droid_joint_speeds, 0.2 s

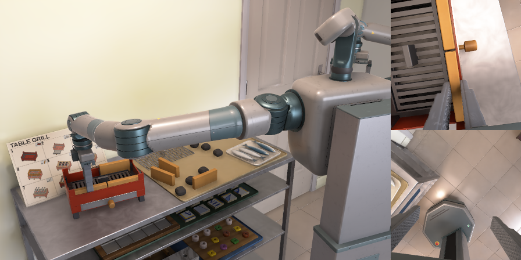R joints 120 67 -90 132 -62 103 -72, 393 -330 370, 0 0 -100, -64 -77 0, 128. L joints 102 95 -110 77 -89 81 -102, 371 806 120, 0 0 -100, -99 -11 0, 17. Torso joints 788. Base. Camera -904 812 873, 87 -29 -40, -32 -95 -1

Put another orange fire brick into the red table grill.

[0.00, 0.00, 0.00, 0.00, 0.00, 0.00, 0.00, 0.00, -0.01, -0.01, -0.01, 0.00, 0.00, -0.01, 0.00, 0.79, 0.000, 0.000, 0.000, 0.00]
